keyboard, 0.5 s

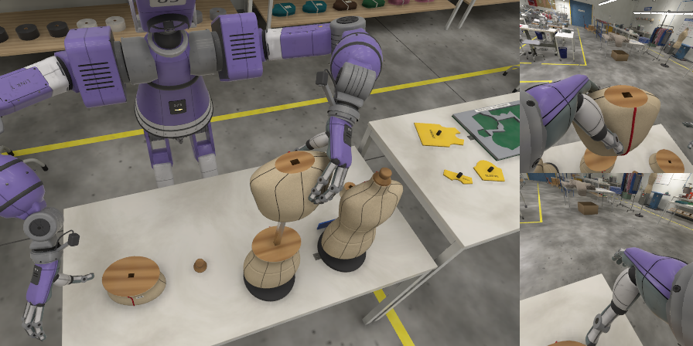R -406 884 262, 38 91 -18, -42 0 -91, 96, tips 15 -33 110, 21 126 110, 4 127 112, -13 127 108. L 131 546 438, -63 74 -24, -35 0 94, 96, tips 14 12 123, 21 -104 125, 4 -106 125, -13 -104 121. Base. Camera 1788, 6 78 63, 100 -7 0

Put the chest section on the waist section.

L> d2 f23 s1 e1 j2 x9 middle 0 1 0
